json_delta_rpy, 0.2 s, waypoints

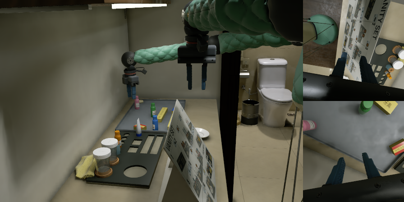R 797 -671 140, 0 1 -100, -50 87 1, 40. L 568 54 382, 0 0 -100, 97 -24 -1, 30. Base. Camera 740 920 620, -3 -95 -31, -100 5 -4

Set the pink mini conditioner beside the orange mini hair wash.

{"right": {"position": {"x": -8.2, "y": -50.3, "z": 0.7}, "rotation": {"roll": -0.3, "pitch": 0.0, "yaw": 0.0}, "grip": 0.40}, "left": {"position": {"x": 0.1, "y": 0.0, "z": -0.1}}}
